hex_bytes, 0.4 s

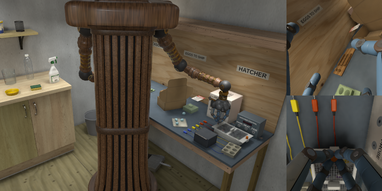R 612 939 1632, 0 100 0, 100 0 -9, 9, tips 0 -14 178, 14 0 179, 0 15 179, -15 0 179. L 3 815 2200, 100 0 -6, -6 -1 -100, 109, tips 0 65 179, 110 0 179, 0 -64 179, -129 0 171. Base. Camera 1858, 1 42 91, 100 -3 0

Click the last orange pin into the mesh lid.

80481F802800800800FFF80080080080C806807800800800800800800800800800800800800704800800800800800800800800800800800800800800800
